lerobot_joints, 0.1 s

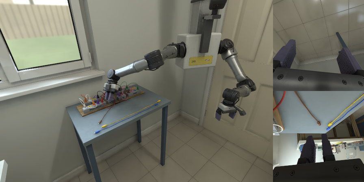R joints 94 34 110 94 -53 -76 72, 264 -781 919, 52 -31 -79, 53 84 2, 17. L joints 40 13 -62 95 41 -102 64, 449 8 766, 0 0 -100, 0 -100 0, 94. Torso joints 313. Base. Camera 1133 -693 1371, -90 12 -43, 15 99 -5
{"right_j1.pos": 94.1, "right_j2.pos": 34.4, "right_j3.pos": 110.4, "right_j4.pos": 94.4, "right_j5.pos": -53.2, "right_j6.pos": -76.1, "right_j7.pos": 72.2, "right_grip.pos": 18, "left_j1.pos": 39.6, "left_j2.pos": 12.7, "left_j3.pos": -62.3, "left_j4.pos": 94.7, "left_j5.pos": 41.1, "left_j6.pos": -102.0, "left_j7.pos": 63.9, "left_grip.pos": 100, "t1.pos": 313.0, "forward.pos": 0.0, "left.pos": 0.0, "turn_left.pos": 0.0}

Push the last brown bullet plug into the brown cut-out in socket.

{"right_j1.pos": 91.7, "right_j2.pos": 40.3, "right_j3.pos": 119.0, "right_j4.pos": 86.7, "right_j5.pos": -41.0, "right_j6.pos": -78.3, "right_j7.pos": 61.5, "right_grip.pos": 18, "left_j1.pos": 39.6, "left_j2.pos": 12.7, "left_j3.pos": -62.3, "left_j4.pos": 94.7, "left_j5.pos": 41.1, "left_j6.pos": -102.0, "left_j7.pos": 63.9, "left_grip.pos": 100, "t1.pos": 313.0, "forward.pos": -0.1, "left.pos": -0.1, "turn_left.pos": 0.0}
